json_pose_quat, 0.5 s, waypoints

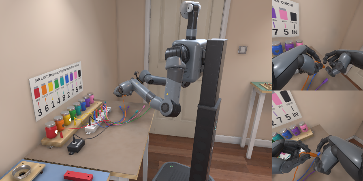R 493 76 111, 4 71 -70, 91 -31 -27, 8, tips 17 29 108, 25 64 109, 6 44 75, -13 41 66. L 491 112 132, 6 -72 -69, -100 -2 -7, 0, tips 25 -44 121, 25 -62 123, 6 -35 75, -12 -33 68. Base. Camera -282 1255 617, 48 -82 -31, -86 -50 1
{"right": {"position": [0.493, 0.076, 0.111], "rotation": [0.313, -0.779, -0.496, -0.222], "gripper": 0.008, "thumb": [0.017, 0.029, 0.108], "index": [0.025, 0.064, 0.109], "middle": [0.006, 0.044, 0.075], "ring": [-0.013, 0.041, 0.066]}, "left": {"position": [0.491, 0.112, 0.132], "rotation": [0.251, 0.646, -0.653, 0.304], "gripper": 0.000, "thumb": [0.025, -0.044, 0.121], "index": [0.025, -0.062, 0.123], "middle": [0.006, -0.035, 0.075], "ring": [-0.012, -0.033, 0.068]}, "base": [0.000, 0.000, 0.000]}

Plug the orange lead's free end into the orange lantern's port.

{"right": {"position": [0.450, -0.005, 0.120], "rotation": [0.230, -0.793, -0.541, -0.158], "gripper": 0.009, "thumb": [0.016, 0.029, 0.108], "index": [0.026, 0.064, 0.108], "middle": [0.006, 0.044, 0.074], "ring": [-0.013, 0.040, 0.066]}, "left": {"position": [0.495, 0.147, 0.145], "rotation": [0.235, 0.693, -0.620, 0.283], "thumb": [0.026, -0.054, 0.116], "index": [0.025, -0.054, 0.120], "ring": [-0.013, -0.033, 0.068]}}
